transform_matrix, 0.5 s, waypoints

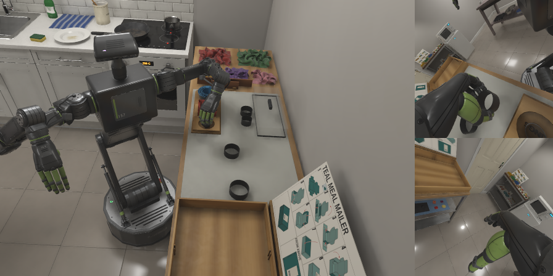R 433 -372 309, 0 0 -100, 100 0 0, 96, tips 15 -12 123, 21 106 124, 4 106 125, -13 107 122, -28 104 102. L 257 335 151, 1 0 -100, -44 90 -1, 45, tips 15 -16 124, 21 -77 125, 4 -76 125, -12 -70 121, -28 -72 109. Base. Camera 1240 -325 1140, -60 41 -69, 53 85 5
right matrix: 0.000 1.000 -0.001 0.433 1.000 0.000 0.001 -0.372 0.001 -0.001 -1.000 0.309; gripper: 0.096; thumb: 0.015 -0.012 0.123; index: 0.021 0.106 0.124; middle: 0.004 0.106 0.125; ring: -0.013 0.107 0.122; little: -0.028 0.104 0.102
left matrix: -0.896 -0.444 0.009 0.257 -0.444 0.896 -0.002 0.335 -0.007 -0.006 -1.000 0.151; gripper: 0.045; thumb: 0.015 -0.016 0.124; index: 0.021 -0.077 0.125; middle: 0.004 -0.076 0.125; ring: -0.012 -0.070 0.121; little: -0.028 -0.072 0.109
base: 0.000 0.000 0.000

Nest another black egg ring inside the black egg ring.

right matrix: 0.001 1.000 0.000 0.432 1.000 -0.001 0.000 -0.371 0.000 0.000 -1.000 0.310
left matrix: -0.896 -0.444 0.010 0.256 -0.444 0.896 -0.003 0.336 -0.008 -0.007 -1.000 0.151; gripper: 0.030; thumb: 0.014 -0.029 0.122; index: 0.020 -0.069 0.124; middle: 0.005 -0.069 0.123
base: -0.080 0.052 0.001
